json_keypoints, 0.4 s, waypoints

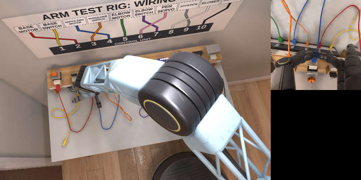R 722 433 145, 21 4 -98, -4 100 3, 10, tips 0 -19 158, 30 106 171, 0 14 161, -30 93 176. Base. Camera 362 338 1157, 28 -8 -96, -27 -96 0
{"arm": {"points": [697.6, 428.3, 262.7, 723.0, 418.0, 144.9, 721.9, 447.6, 145.8], "thumb": [0.0, -18.8, 158.1], "index": [30.3, 106.4, 171.4], "middle": [0.0, 14.1, 160.6], "ring": [-30.3, 93.3, 176.4]}, "base": [0.0, 0.0, 0.000]}

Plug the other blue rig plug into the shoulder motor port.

{"arm": {"points": [704.4, 428.9, 258.4, 729.6, 423.5, 140.8, 728.8, 443.5, 141.4], "thumb": [0.0, -12.1, 154.3], "index": [30.3, 106.6, 170.9], "middle": [0.0, 3.1, 153.7], "ring": [-30.3, 93.1, 176.7]}, "base": [-0.1, 0.0, 0.000]}
